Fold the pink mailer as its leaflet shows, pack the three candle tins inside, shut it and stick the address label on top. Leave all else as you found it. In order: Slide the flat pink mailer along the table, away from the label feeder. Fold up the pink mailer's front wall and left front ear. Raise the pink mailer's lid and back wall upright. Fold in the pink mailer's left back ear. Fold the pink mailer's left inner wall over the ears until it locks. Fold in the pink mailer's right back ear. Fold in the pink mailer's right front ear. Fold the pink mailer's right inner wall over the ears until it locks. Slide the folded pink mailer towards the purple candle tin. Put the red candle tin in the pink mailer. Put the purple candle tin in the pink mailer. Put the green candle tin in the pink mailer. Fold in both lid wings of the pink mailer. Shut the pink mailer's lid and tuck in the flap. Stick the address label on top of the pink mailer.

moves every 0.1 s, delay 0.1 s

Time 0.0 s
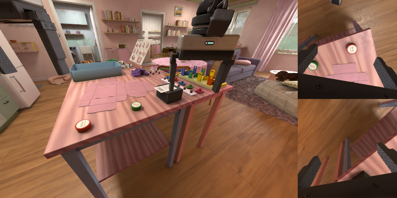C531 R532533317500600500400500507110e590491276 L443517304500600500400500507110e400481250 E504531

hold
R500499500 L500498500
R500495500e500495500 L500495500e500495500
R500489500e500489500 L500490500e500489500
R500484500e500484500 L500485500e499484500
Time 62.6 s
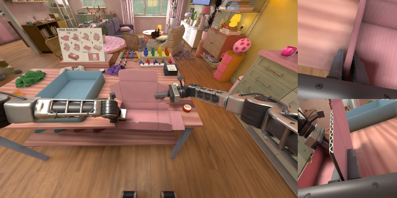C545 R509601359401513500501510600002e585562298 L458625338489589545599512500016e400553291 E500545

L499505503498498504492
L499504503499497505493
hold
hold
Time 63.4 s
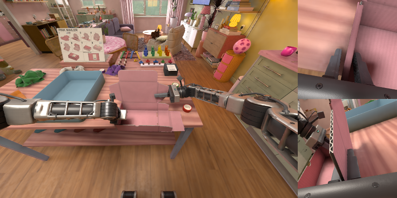C545 R509601358401513498499511599002e585562299 L458627339490587549599512500024e400554291 E500545

L499496530501502499500
L499497539508501500488
L499500527507501501500
L502501512
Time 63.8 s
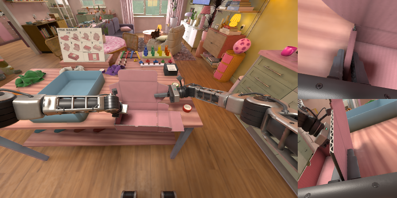C545 R509601359401513499501511599003e585562298 L458626350491586550599512497015e402553293 E500545

L502502505
R497512494498496498521 L502503504
R497509494 L502507504
R500503496 L501512504
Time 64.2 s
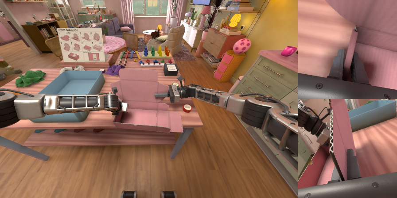C545 R509601359401513500501511599008e586563298 L458626352493585552599511495014e402553293 E500545

R519492500 L498516500
R538493501499499500500 L497520499
R547497503496502500500 L496524498
R544500504492506499495 L496527498
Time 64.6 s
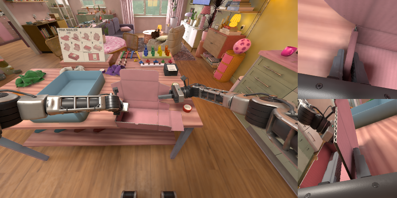C545 R517600358401514497499512599024e589561297 L459627354495584554599510495014e403554293 E500545

R535505506484512498500
R526509510478516497493 L497524498500498502510
R515513515476518497500e516492492 L499517498500498497500
R506515519476519497496e509492496 L500510498501498492492
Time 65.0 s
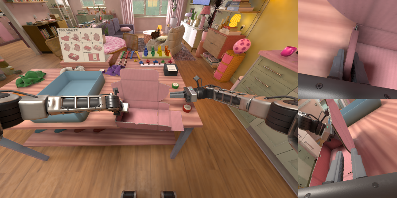C545 R533602360402517510516533593015e599559292 L459628354495585552599509495016e403554294 E500545

R499516517476520497500e506493498 L500505500503498493475
R496517514476520497500
R493518512476520497500
R491519510477519497489
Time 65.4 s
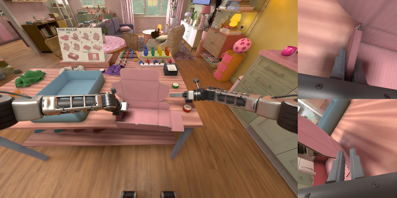C545 R534608366409529530542562566011e602556290 L460628353503587549600499496010e401554291 E500545

R489520508477519497500
R489523506476520497500
R494527501476520497500
R499529496478518497500
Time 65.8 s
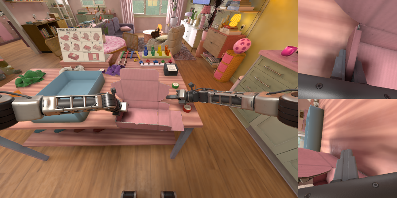C545 R529617369422546542559577525000e600552293 L460628353502587549600500495009e401554291 E500545

R501519496486512498500
hold
hold
hold
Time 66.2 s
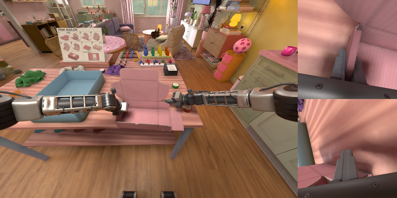C545 R529625368431558544563577497000e598549296 L460628353502587550600500495009e401554291 E500545

hold
R500501501
hold
R499501501
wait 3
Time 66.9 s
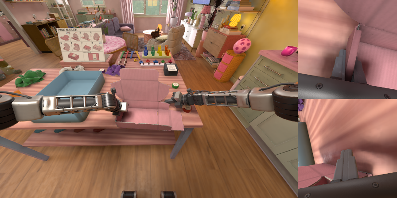C545 R529625368431558544563577498000e597549296 L460628353502587549600500495009e401554291 E500545

L498498506504500507512
L497492510505502513500
L498493509504502510489
L499499503
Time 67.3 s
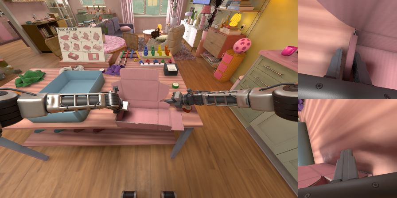C545 R529625368431558544563577498000e597549296 L459626355494585552599511493021e403553293 E500545

L499502500
hold
L499501500501499501496
L499502500
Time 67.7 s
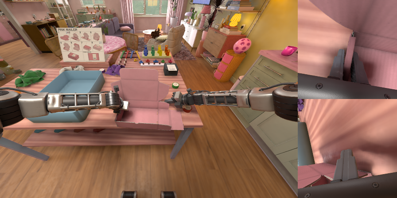C545 R529625368431558544563577498000e597549296 L459626355495585552599511493013e404553293 E500545

L499505500
L499509500
L499512500
L499516500
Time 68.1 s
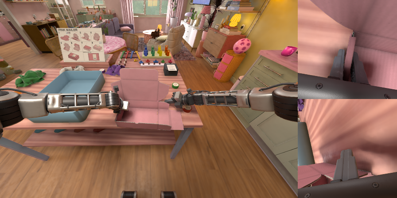C545 R529625368431558544563577498000e597549296 L459626356495585553599510493013e404553294 E500545

L499520499
L499522499
L499524499
L499526499
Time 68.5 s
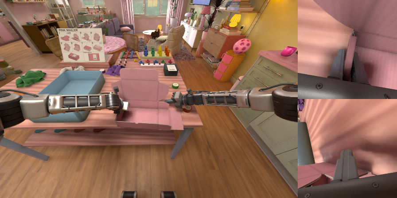C545 R529625369431557544563577498000e597549297 L459628357496585553599509493014e404554294 E500545

hold
L499523499501500503510
L501515500501500497500
L503508500502499491476e493503494
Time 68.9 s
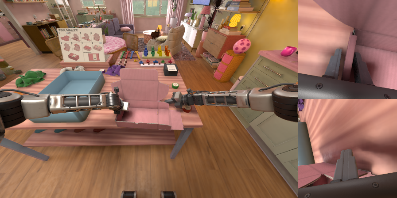C545 R529625368431557544563577498000e597549297 L459629356497586550599508492024e404554294 E500545

L502504502504499493500e494502495
hold
L499505502505499500500
hold
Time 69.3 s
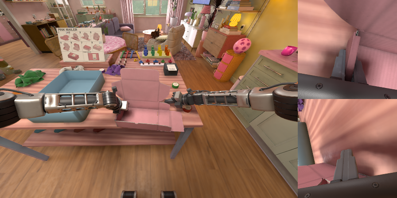C545 R529625368431558544563577498000e597549296 L460628355504587549600500492009e402553292 E500545

hold
R495503500500499500500 L495504495504496500500
R490504499500498501500 L490503488504492500500
R487503498500498500500 L488502484503491500500
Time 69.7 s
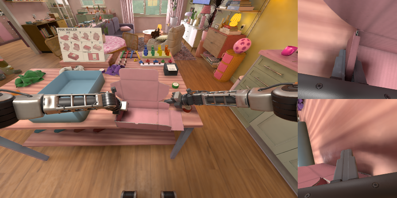C545 R527625368430557543563578499000e597549296 L459628353502587550600500496009e401553292 E500545

R488504498500498500500 L489502486503493500500
R488504499500497500500 L493504491502496500500
R490504496 L497507496
R498500484500499500500 L499508499
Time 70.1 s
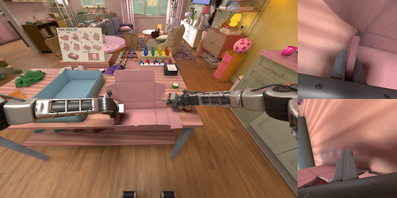C545 R522627367429557541563578501000e594551298 L455628349498586551600500505009e398554289 E500545

R505497471499500500500
R503494466496504498500
R494493466492508496500
R484492471488511495500
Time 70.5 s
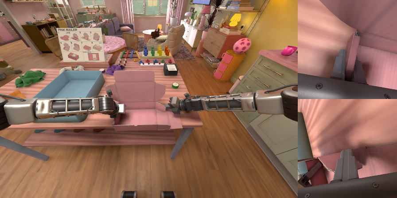C545 R522625355432560541564576495000e600548294 L455628349498586551600500504009e398554289 E500545

R477494477487512494500
R470495486489511496500e472479519
R466496496491509498500
R467498509495505500500
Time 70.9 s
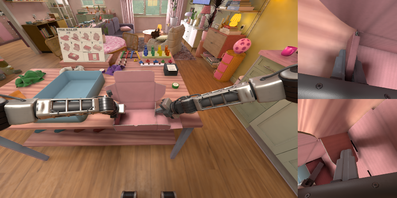C545 R512623346443571541566569471000e594537300 L456629349498586551600500505009e398554289 E500545

R471500519499502500500
R482500515
R496498503
R514492486499500500500
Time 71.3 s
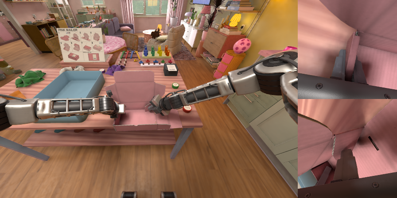C545 R502623351445573541566568467000e581534306 L455629349497586550600500505009e398554289 E500545

R528485472498500500500
R530481464498500500500
R526481459497499501500
R522484455497499500500
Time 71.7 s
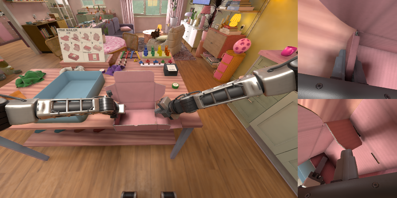C545 R512616338445574539565567465000e593529300 L455629349497586550600500505009e398554289 E500545

R519488452497500500500
R517499451497500500500e534510473
R515512455497499500500e533530471
R510530475497499500500e519542480
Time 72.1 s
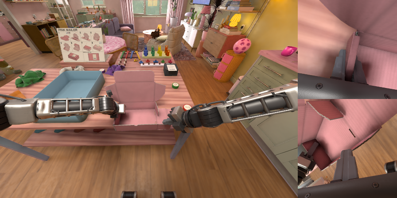C545 R521612317444575536565566463000e608527289 L455628349498586550600500505009e398554289 E500545

R504541498497500500500
R502529518495502499500
R499508531492504497500
R491499534490506496500e466473532
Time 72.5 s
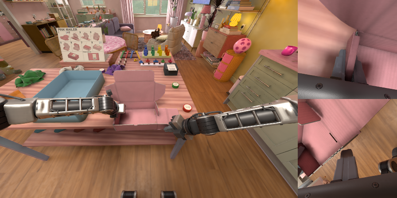C545 R523624319446578531565563457000e610540287 L455628349497586550600500505009e398554289 E500545

R482498531489507495500e461479530 Le501503499
R473499521489508494500e461489526 L501507498503501500500
R466499510490509494500e463503521
R463499496491508495500e472513515
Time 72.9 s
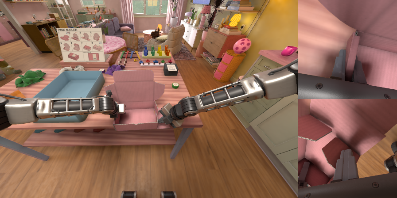C545 R514624330455586523564549441000e594531300 L455628349496586550600500507009e398554289 E500545

R467501487492507496500e478515510 L501507499
R480501489495504498500
R496500496499502500500
R520498507504504501500
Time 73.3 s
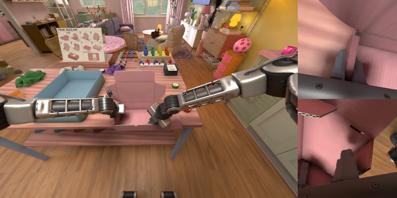C545 R503624326461590519561540432000e584535305 L456628349498586551600500503009e398554289 E500545

R540497512509507500500
R542497503514510500500e547519473 L499507499
R535498492517512501500e545537466
R532499488518514501500e539544461
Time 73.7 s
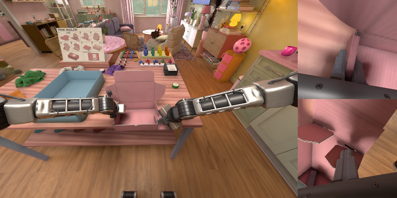C545 R518623328464586537553551432000e597539298 L455628349498586551600500505009e398554289 E500545

R532503484520516501500e531548457
R532506481523517500500e522545458
R531510479524518500500
R529515479525518501500
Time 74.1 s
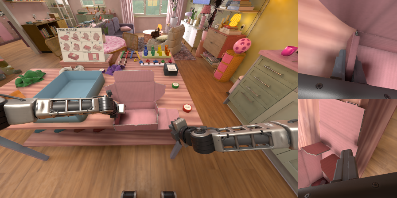C545 R532624320477568569536572441000e611558280 L455628349498586551600500505009e398554289 E500545

R526523484524517501500
R520533498521515501500
R513534507516511501500e478531496
R506519506508505500500
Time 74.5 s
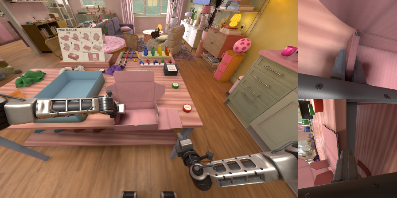C545 R543636316496541591523589460000e608576269 L455628349498586551600500505009e398554289 E500545

R501505502502501500500
hold
hold
R494483501498493499500 L500505496
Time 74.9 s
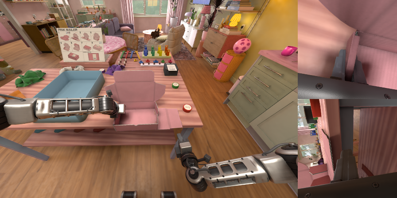C545 R543639317498537593521591464000e605579269 L455628349497586551600500505009e398554289 E500545

R488467504496484497500 L500503494503501500500
R482468516494476496500 L501505494
R477477530492470495500 L500507498
R476486538492469495500e510457520
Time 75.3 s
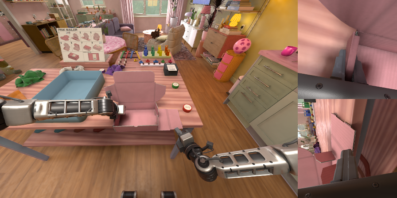C545 R537627322475544586535587466000e612569271 L456628348498585552600500504009e397554288 E500545

R478492541492470495500e500461525
R479494542491470494500e492461530
R479494540491470494500e480458538
R477497535491473494500e469463541
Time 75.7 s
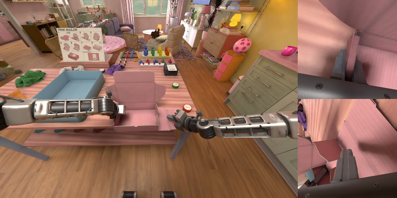C545 R528623339445557561556579477000e613551281 L456628348498586551600500504009e397554288 E500545

R476501528492480494500
R473499510491493495500
R472496494490506495500
R470496493491510496500
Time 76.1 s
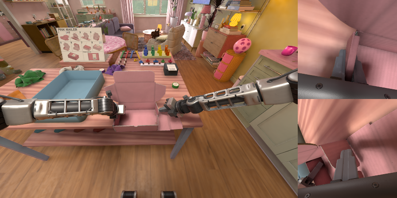C545 R517622348439568540567572479000e597537298 L456628348498586551600500504009e397554288 E500545

R469498501494508499500
R470500512497504500500
R475501519
R484501514
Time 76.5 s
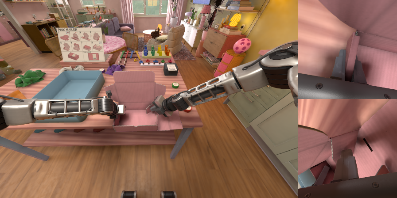C545 R504621350445573541566568468000e581529306 L455628348498586551600500504009e397554288 E500545

R497499503
R514489490
R528480480501502501500
R532478473505510502500
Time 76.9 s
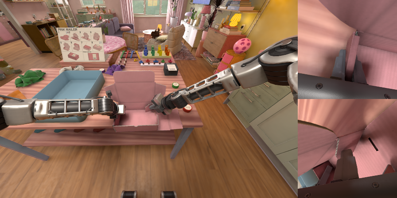C545 R506618349445573541566568467000e579527306 L456628348498586551600500504009e398554288 E500545

R531483470509519503500
R530500468511522503500e549546473 Le500504498
R530516467511523503500e541568469
R532525466510523503500e526565470
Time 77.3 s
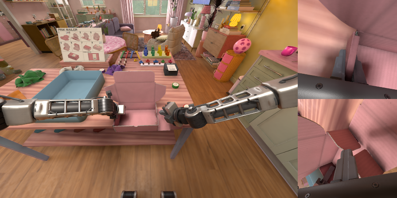C545 R519615335456564564553575461000e600534296 L456628348498586551600500504009e398554288 E500545

R531527466511522503500
R530529467511521504500
R530532470511521504500e500552471
R532536481512522504500e493550472
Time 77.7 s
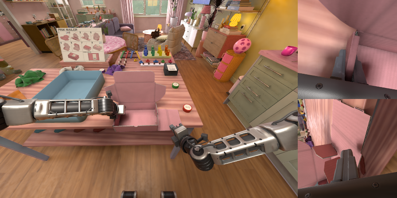C545 R533627320478550584535584459000e607560284 L456628348498586551600500504009e397554288 E500545

R531537491512521503500e487541480
R519524497507513502500
hold
hold
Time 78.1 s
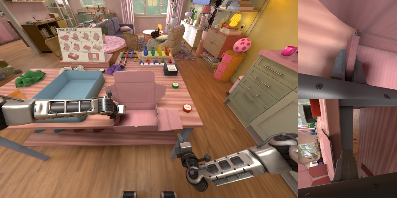C545 R544639317498537593521591464000e603576275 L456628348498586551600500504009e397554288 E500545

hold
R500502516501500500500
R500502528503499500500
R500491521503499500500
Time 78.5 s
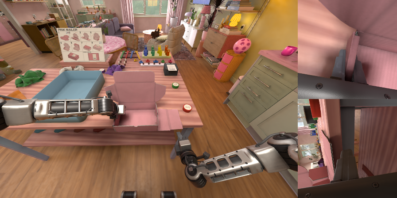C545 R544639321498536593521591465000e603576276 L456628348498586551600500504009e397554288 E500545

R501478507503498500500
R500472501504498500500e510486502
R498471501505497500513
R494472501507494500500
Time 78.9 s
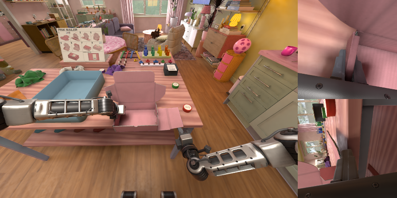C545 R543630324495531595522593471000e605572277 L455628348498586551600500504009e397554288 E500545

R490472500510492500533
R484474503513491501500 L500507499502500501500
R480478507514491502517
R478484512513493503500e488504511
